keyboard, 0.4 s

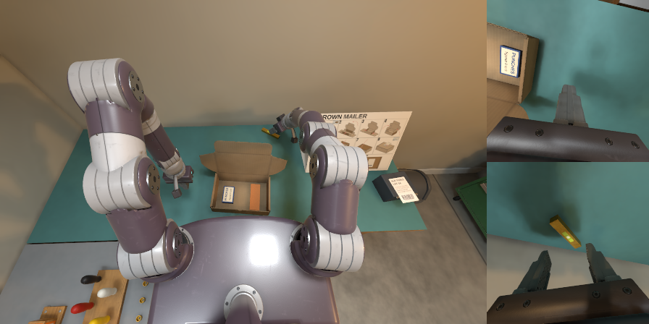R 174 778 658, -25 86 45, -82 5 -57, 60. L -233 713 305, 0 100 0, -100 0 -3, 0. Base. Head -2 60. Camera 1625, 0 86 50, 100 0 0

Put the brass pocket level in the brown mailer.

R> a11 f23 w20 e1 L> s1
